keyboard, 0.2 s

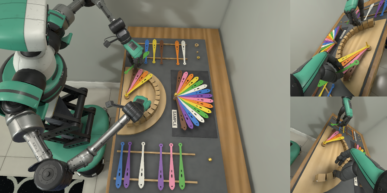R -39 866 453, -3 100 0, 28 1 96, 21, tips 15 29 125, 24 64 126, 6 65 126, -10 40 66, -21 39 59. L -61 855 729, 0 100 1, -81 0 59, 7, tips 14 -32 126, 25 -53 126, 7 -55 126, -10 -41 61, -21 -40 55. Base. Camera 1768, -1 85 53, 100 1 0

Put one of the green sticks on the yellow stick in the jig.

R> d4 r1 s37 e14 L> d7 s50 e9 x7
